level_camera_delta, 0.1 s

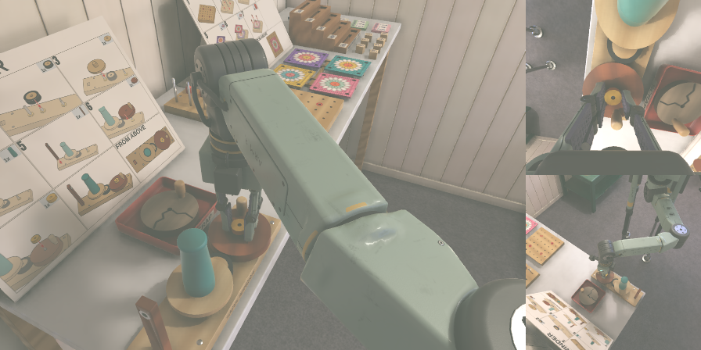R -33 425 394, 0 100 0, -98 0 22, 25. Camera 485, 1 64 77, 100 -1 0

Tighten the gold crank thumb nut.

R500500500500531500487
